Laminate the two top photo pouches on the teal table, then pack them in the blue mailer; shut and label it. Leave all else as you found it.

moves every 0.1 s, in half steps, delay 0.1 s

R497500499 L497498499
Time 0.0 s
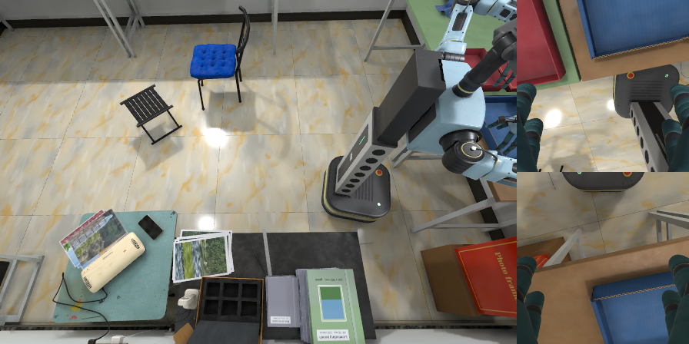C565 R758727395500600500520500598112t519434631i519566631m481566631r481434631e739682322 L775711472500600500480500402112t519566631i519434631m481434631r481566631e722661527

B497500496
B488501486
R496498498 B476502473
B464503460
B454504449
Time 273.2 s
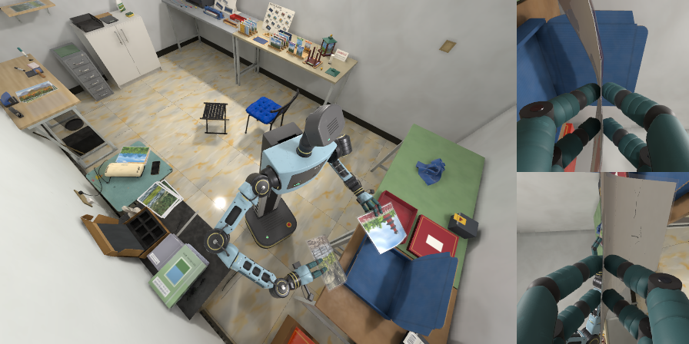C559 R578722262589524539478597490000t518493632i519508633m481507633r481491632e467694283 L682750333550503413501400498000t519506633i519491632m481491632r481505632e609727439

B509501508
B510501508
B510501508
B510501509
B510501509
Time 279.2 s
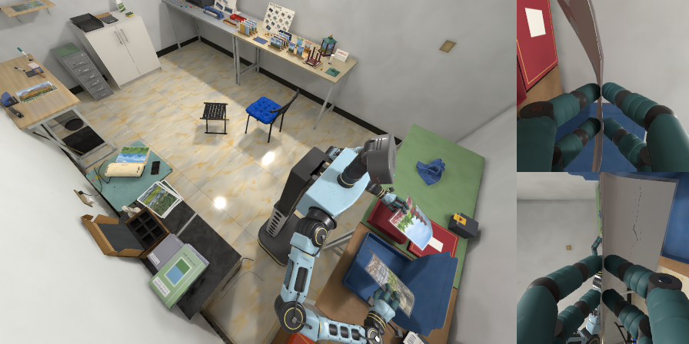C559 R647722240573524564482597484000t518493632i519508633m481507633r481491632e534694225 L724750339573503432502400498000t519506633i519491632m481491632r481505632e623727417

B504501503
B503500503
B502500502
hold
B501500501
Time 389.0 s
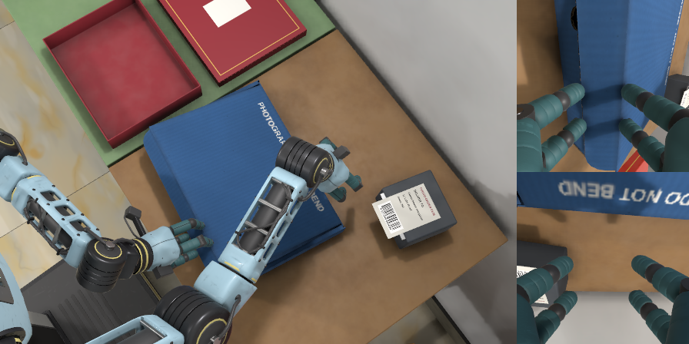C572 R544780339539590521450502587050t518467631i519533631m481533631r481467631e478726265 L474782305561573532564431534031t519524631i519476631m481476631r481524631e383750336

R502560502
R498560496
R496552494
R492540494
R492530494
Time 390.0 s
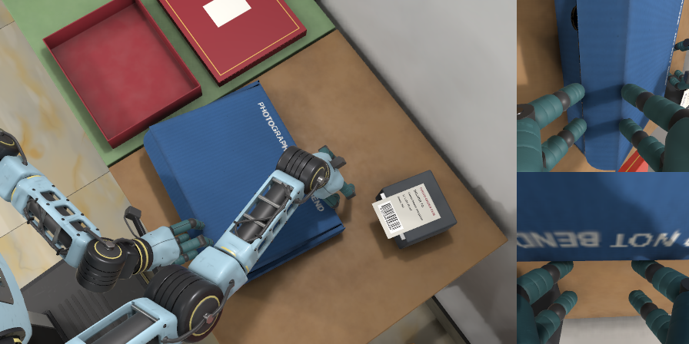C572 R543794339539590521453500588050t518467631i519533631m481533631r481467631e475725270 L474782304561573532564431534031t519524631i519476631m481477631r481524631e382750336

hold
hold
hold
R496498496
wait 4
L498500500500500502500
R496498498
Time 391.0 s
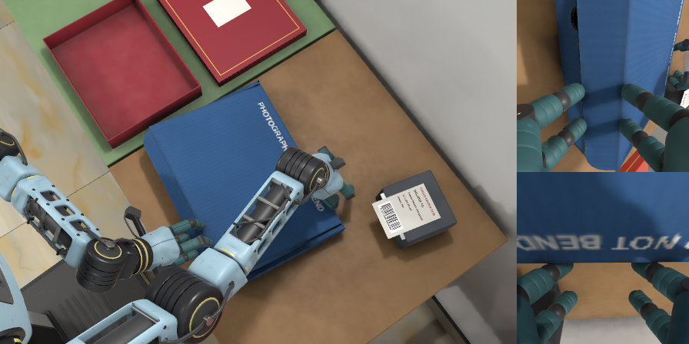C572 R543794339539590521453500588050t518467631i519533631m481533631r481467631e475726269 L474782304561573532564431534031t519524631i519476631m481477631r481524631e383750336

R492498496 L502498502498500502500
R490498494 L506498504498500502500
R490496494 L512498506498500504500
L516500508496500506500
L518500510496500508500
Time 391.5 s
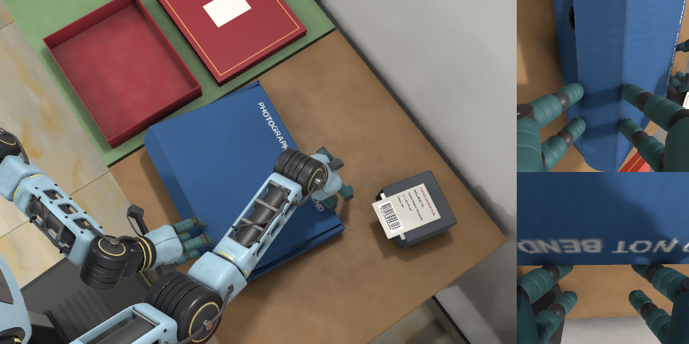C572 R542794338539590521453500588050t518467631i519533631m481533631r481467631e475727267 L475782305558575531566434535032t519524631i519475631m481475631r481524631e384750336

R494500498t501501499 L518498510494500508500i500502500
L518498512494500510500
Ri500501500 L520498512494500510500
L520500512494500510500i500504499m500503499
L520500512494500510500m500504499
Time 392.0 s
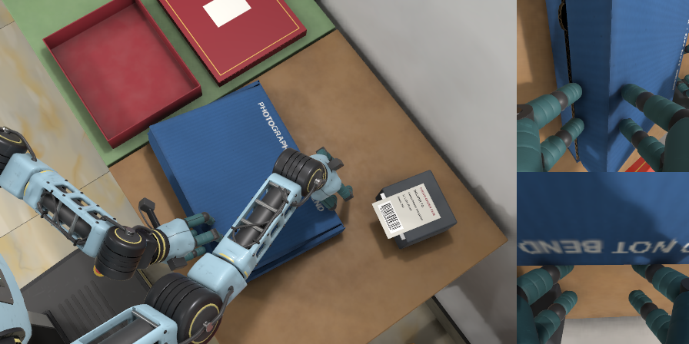C572 R542794338539590521453500588049t519467631i519533631m481533631r481467631e475728267 L479783307553580528571441538034t519524631i519473632m481473632r481524631e388748335

L520500512494500510500i500506499m500505499
L520500512496500508500t500499500i500505499m500504499r500499500
Rt500499501 L518500510496500506500t500496499i500509498m500509498r500494499
L514500508498500504500t500495499i500512497m500512497r500491498
Li500513497r500493498
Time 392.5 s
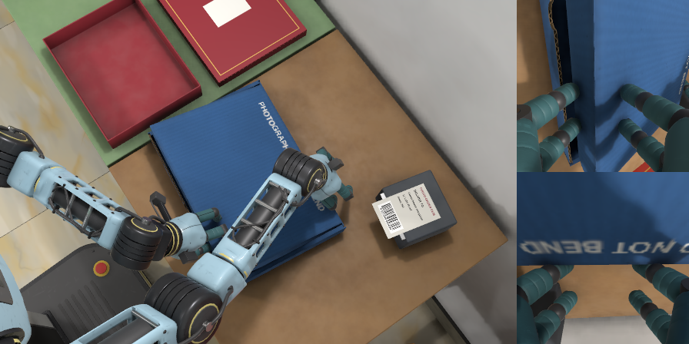C572 R542794338539590521453500588050t518467631i519533631m481533631r481467631e475727267 L482783309547584525574446540033t519521630i519472632m481472631r481521630e391746335

Lm500513497
Li500512497m500511497
hold
Lm500511498
Li500510498m500509498r500497500
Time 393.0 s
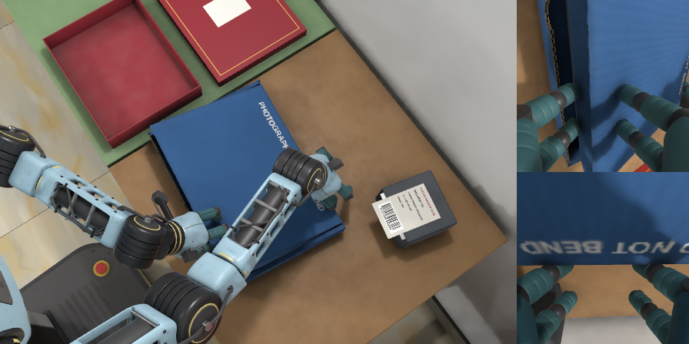C572 R542794338539590521453500588050t518467631i519533631m481533631r481467631e475727267 L482783309547584525575446540031t519520630i519473631m481473631r481520630e392746335

L504504504t500500501i500509498m500508498r500499500
L504506504t500501500i500508498
L502512504498500502500m500507498
Rt501500499 L502520502i500507499m500507499r500500501
L500524502498500504500t500499500i500511497m500510498r500498500
L498526500t500498500i500513497m500512497r500496500
L492522498m500513497r500497500e502500506
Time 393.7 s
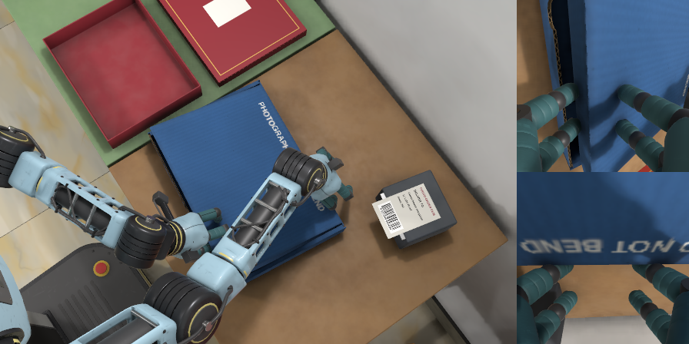C572 R542794338539590521453500588050t519467631i519533631m481533631r481467631e475727267 L482785309546585524575448540031t519520630i519472631m481472631r481520630e391747334

L484516494
L478510490i500511498m500511498
Rt500499501 L474508488m500509498r500495499
L476512488500500500500i500507498m500507498
L482520490502500498500t500498500i500503499m500502500r500496499
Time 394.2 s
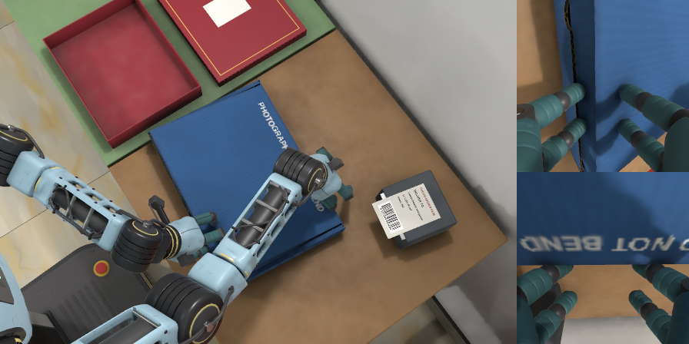C572 R542794338539590521453500588050t519467631i519533631m481533631r481467631e475728267 L479788307546585524575448540027t519522630i519479631m481479630r481522631e389748336

Ri500500501 L488524494t500499500i500499499m500499500r500497499
Rt500501500 L494524498t500500501i500498501m500498501r500499500
Ri500499500 L496526498i500497501m500497501r500499500
L496522500t500501500i500497501
Ri500500499 L498522500m500496501r500500501
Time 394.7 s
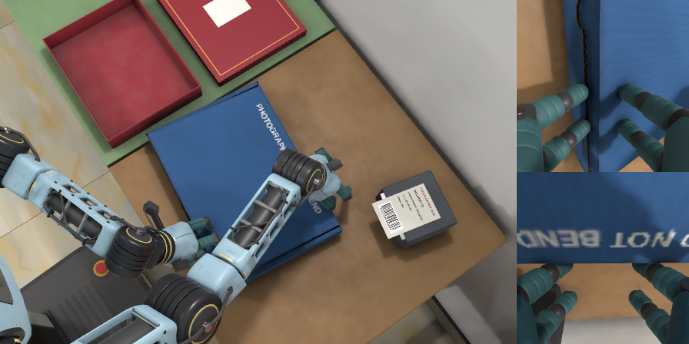C572 R541794338539590521453500588050t519467631i519533632m481533631r481467631e475728267 L477792306547585525575447540028t519522631i519478630m481479630r481522631e388748335

L498520500i500498500m500498500
L498516500
L498514500m500499500
Lr500500499
Li500501500m500501500r500498499
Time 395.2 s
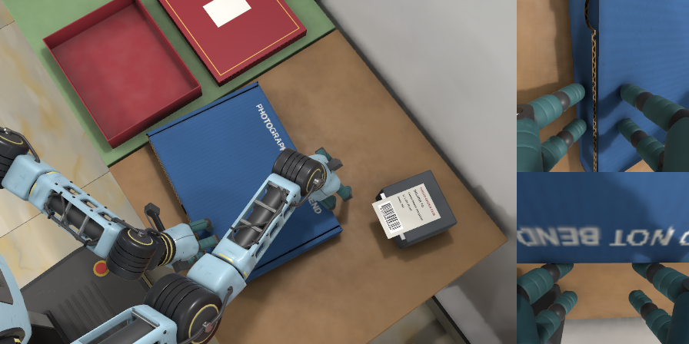C572 R541794338539590521453500588050t519467631i519533631m481533631r481467631e475728267 L477795306547584525574446540030t519523631i519476631m481476631r481523631e388748335

Lt500498500i500502500m500502500r500497499
Lt500496499i500505499m500505499r500493499
Li500506499m500506499
Li500503499m500503499r500495499
Lt500499500i500501500m500501500r500497499
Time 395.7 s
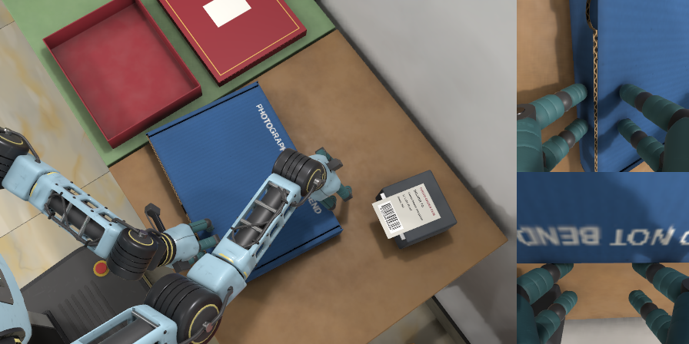C572 R541794338539590521453500588050t519467631i519533631m481533631r481467631e475728267 L477795306547584525575447540026t519522630i519479630m481479630r481522631e388749335

Li500499500m500499500r500498499
Rt500506500i500494500m500494500r500506500 Li500501500m500501500r500496499
R500496500t500512500i500488500m500488500r500512500 L498498500t500496499i500505498m500505498r500493498
R502490500t500512500i500488500m500488500r500512500 L498494500t500495499m500506498r500492498
R506480502t500502500i500495500m500495500r500505500 L496486498i500505499
R508466502t500508497i500489497m500488496r500511497 L494478498500500498500i500505499m500505499r500494499
R506450500t500504500i500496500m500496500r500504500 L492470498t500497500i500504500m500504500r500496500
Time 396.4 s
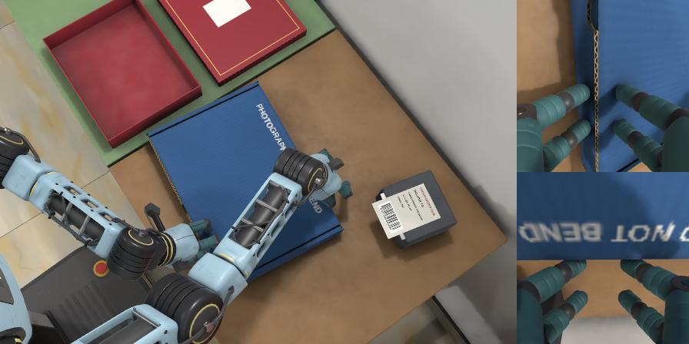C572 R542792339539590521453500588029t519477631i519522631m481522631r481478631e475727267 L477794306547585525575447540019t519517629i519482629m481482629r481516629e388749335

R502438498498500498500t500508498i500490497m500489497r500510497 L492466496t500503501i500496502m500497502r500505502
R500438494496494494500t500499501i500502501m500502501r500498501 L492460496502500498500
R498456494t500499500i500501501m500502501r500498501 L494468498r500506502
Rt500498501i500503502 Lt500502501i500498501
Rr500499501
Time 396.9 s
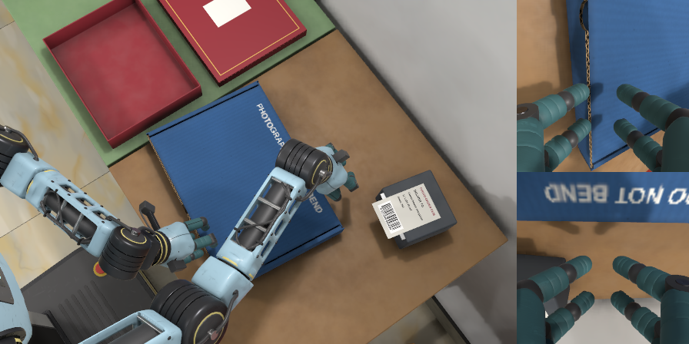C572 R543782338541589520451502587019t519482631i519517630m481517630r481483630e477728264 L476787306548584526574446539024t519520630i519480631m481480631r481519631e388748336

hold
hold
R496490494498494496500 L498490500
R496482490496488492500 L498478502498500498500
R496478480492478486500 L500466508496500498500
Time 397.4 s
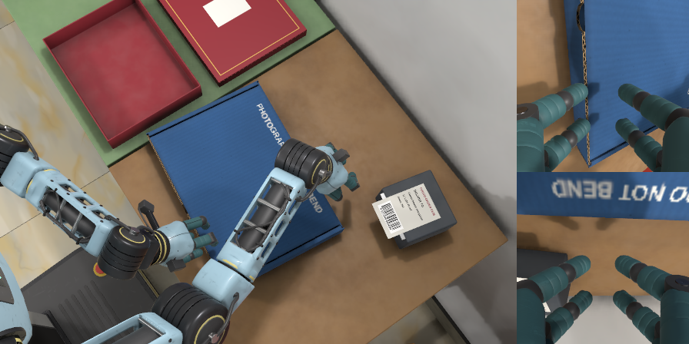C572 R543780337542589521449504586020t519482631i519518631m481517631r481482631e477729262 L476785306548584526574445539025t519521631i519479631m481480631r481520631e388748336

R496478474488472482500 L504460518492498498500
R494480470486466478500 L510460534484494500500
R494482470486464476500 L514466552476490500500
R494482468484464476500 L518472566470488502500
R494482468484464476500 L520476576466488502500
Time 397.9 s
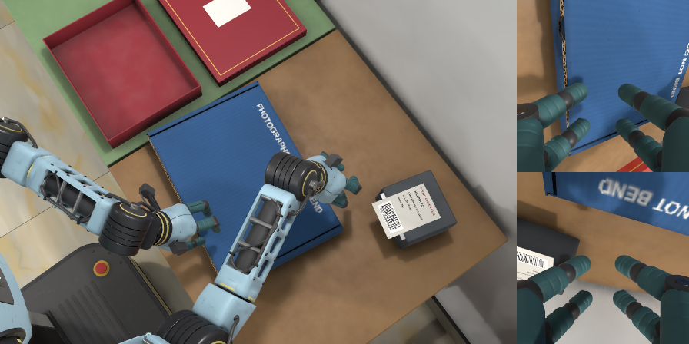C572 R543776332550584523433521571020t519482631i519518631m481517631r481482631e479733252 L478778313547586517572451549025t519521631i519479631m481480631r481520631e387748341

R494482468484464476500 L522480582464486502500
R496482468486462476500 L522480584462486502500
R496484468486462476500 L522480586460484502500
R496484468484464474500 L524480586460484502500
R498488468484466474500 L524482586460484502500e510488520
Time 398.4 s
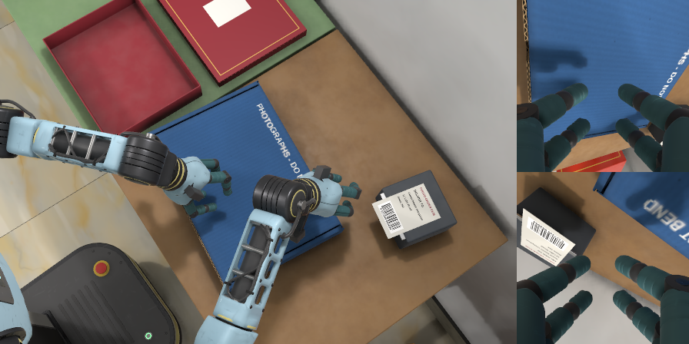C572 R543773325557577528422540548020t519482631i519518631m481517631r481482631e481734239 L483774330544590497567469568025t519521631i519479631m481480631r481520631e387746347

R500492468482466472500 L524482586460486502500
R504498468482468470500 L522482584462486502500
R506502468482470468500 L520482582464486502500
R508504468482472468500 L518484574468486502500
R508506468482472468500 L516486562472488502500
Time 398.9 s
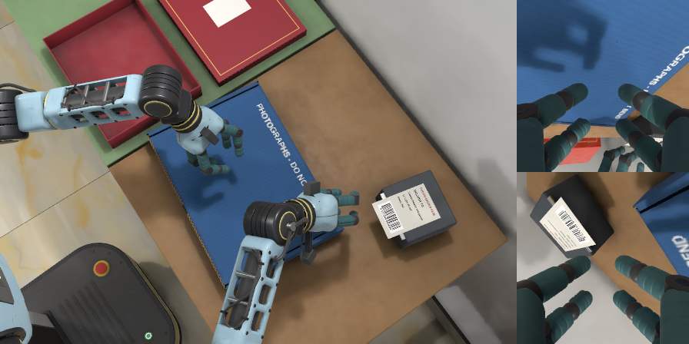C572 R544772319566567533425562524020t519482631i519518631m481517631r481482631e482733228 L488771347544587477560491580025t519521631i519479631m481480631r481520631e390742352

R510506468482472468500 L510488546478492502500
R510506466482472468500 L506492530486494500500
R510506466482472466500 L502496516492496500500
R512506466482472466500
R512506468482472466500
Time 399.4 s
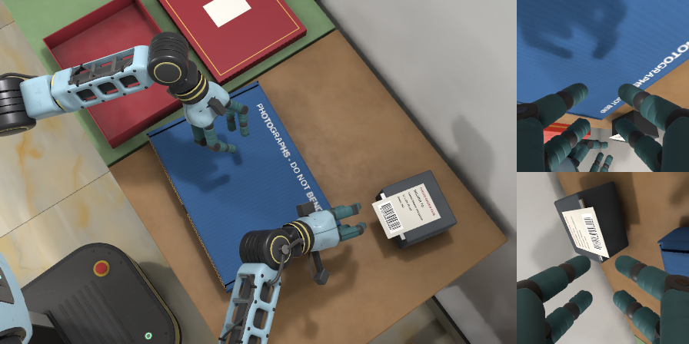C572 R547773312573556539439580500020t519482631i519518631m481517631r481482631e482730219 L490770353544585470556500583025t519521631i519479631m481480631r481520631e393740354

R510508470482472468500
R510506470484472468500
R508506472484474470500
R506506476488480476500
R504502484490484482500
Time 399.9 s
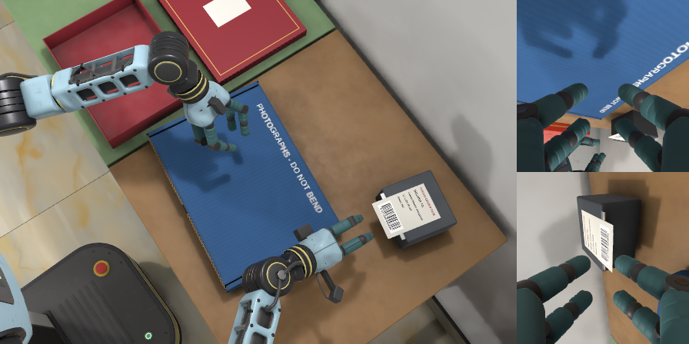C572 R550775306576544547460590481020t519482631i519518631m481517631r481482631e481728212 L490770353544585470556500583025t519521631i519479631m481480631r481520631e393740354

R500502490
hold
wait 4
R498498500
R500496500
hold
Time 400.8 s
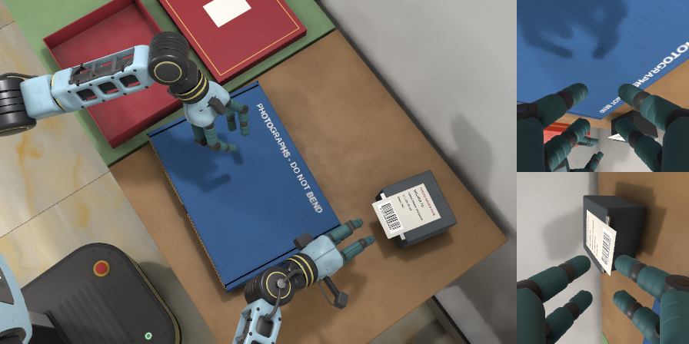C572 R550775305576542549464591477020t519482631i519518631m481517631r481482631e481727210 L490770353544585470556500583025t519521631i519479631m481480631r481520631e393740354

hold
hold
R502504502500500498500
R506512504502500498500
R516524506504500496500
R524534508504498494500
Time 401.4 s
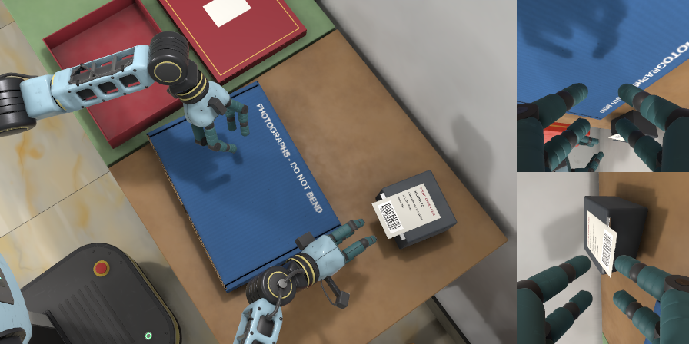C572 R551776306576542550465591477020t519482631i519518631m481517631r481482631e481729212 L490770353544585470556500583025t519521631i519479631m481480631r481520631e393740354

R530540508504498492500
R532542510504498492500
R528536514504498494500
R526528516
R526516518
